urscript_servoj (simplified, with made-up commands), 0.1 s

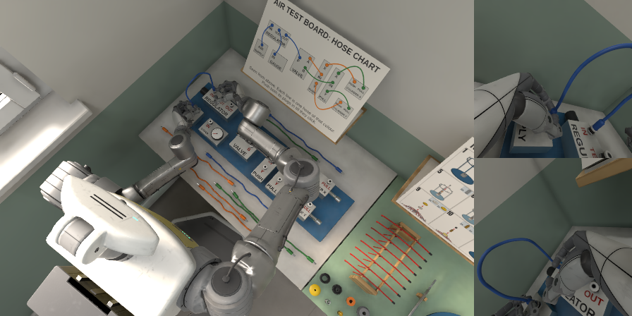R joints 66 14 -95 69 49 1 109, 627 242 858, -40 82 -42, 92 34 -20, 11, tips 17 31 122, 18 70 123, 7 47 80, -11 43 71. L joints -8 10 -21 100 -57 -60 151, 560 314 797, 88 -4 -48, -3 -100 3, 0, tips 18 -41 121, 19 -63 123, 7 -48 68, -11 -47 60. Torso joints 756. Base. Camera 182 -265 2036, 22 23 -95, 56 -83 -7
right: servoj([1.1581, 0.2505, -1.6655, 1.2124, 0.8506, 0.0251, 1.8943])
right: rq_move(229)
right: set_thumb([0.017, 0.031, 0.122])
right: set_index([0.018, 0.070, 0.123])
right: set_middle([0.007, 0.047, 0.080])
right: set_ring([-0.011, 0.043, 0.071])
left: servoj([-0.1382, 0.1709, -0.3608, 1.7369, -0.9920, -1.0476, 2.6291])
left: rq_move(255)
left: set_thumb([0.018, -0.041, 0.121])
left: set_index([0.019, -0.063, 0.123])
left: set_middle([0.007, -0.048, 0.068])
left: set_ring([-0.011, -0.047, 0.060])
set_torso([0.756])
set_base([0.000, 0.000, 0.0000])

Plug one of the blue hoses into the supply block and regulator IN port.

right: servoj([1.1614, 0.2491, -1.6700, 1.2091, 0.8542, 0.0285, 1.8962])
right: rq_move(230)
right: set_thumb([0.016, 0.032, 0.122])
right: set_index([0.017, 0.071, 0.124])
left: servoj([-0.1356, 0.1779, -0.3681, 1.7071, -0.9966, -1.0406, 2.6607])
left: set_thumb([0.020, -0.066, 0.109])
left: set_index([0.024, -0.038, 0.107])
left: set_ring([-0.011, -0.046, 0.060])
set_base([0.000, 0.000, -0.0003])
